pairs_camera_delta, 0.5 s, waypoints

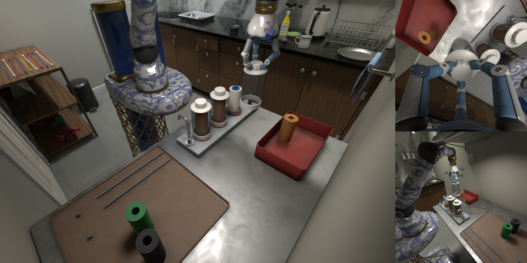R 196 -225 637, 4 75 66, -83 -34 44, 34, tips 0 -24 145, 22 12 145, -22 13 146. Base. Camera 582, -4 -74 -67

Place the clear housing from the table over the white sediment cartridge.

position x=-36 y=-102 z=+61 rotation rx=-0.3 ry=-13.9 rz=-12.2 grip=-15 thumb thumb_x=+0 thumb_y=+26 thumb_z=-14 index index_x=-35 index_y=-18 index_z=-23 middle middle_x=+35 middle_y=-20 middle_z=-25 | base forward=+0 left=+0 turn_left=+0.0
